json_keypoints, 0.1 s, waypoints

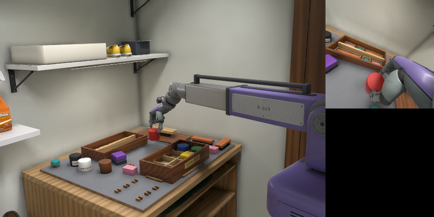R 858 -45 127, 2 20 -98, 100 -5 1, 24, tips 15 14 122, 15 74 123, 7 31 73, -8 28 67, -17 30 58. Base. Camera -205 810 535, 74 -63 -22, -66 -75 -3
{"arm": {"points": [855.6, -69.4, 244.5, 835.7, -43.9, 126.8, 879.4, -46.3, 127.1], "thumb": [14.6, 14.1, 122.2], "index": [14.8, 74.4, 123.1], "middle": [7.0, 31.4, 72.8], "ring": [-7.8, 27.9, 66.7], "little": [-16.6, 29.9, 57.9]}, "base": [0.0, 0.0, 0.000]}

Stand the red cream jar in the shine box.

{"arm": {"points": [839.1, -60.4, 248.9, 823.1, -35.4, 131.7, 853.2, -34.2, 131.7], "thumb": [15.7, 27.2, 120.1], "index": [16.4, 59.7, 121.2], "middle": [7.0, 31.7, 70.8], "ring": [-7.9, 27.7, 65.3], "little": [-16.5, 30.8, 57.5]}, "base": [-0.6, -0.7, 0.000]}
